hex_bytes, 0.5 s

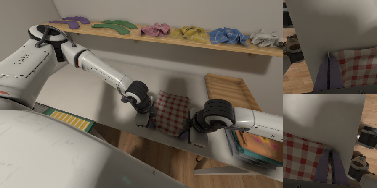R 205 486 149, -1 100 8, -29 7 -95, 9. L 54 483 202, 26 96 -3, 28 -5 96, 3. Base. Head 24 49. Camera 1280, 0 76 65, 100 0 0

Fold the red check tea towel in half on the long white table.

8007EC7D57EB7E37FCFFF7FF80B7F08108047FCFFE800800800800800
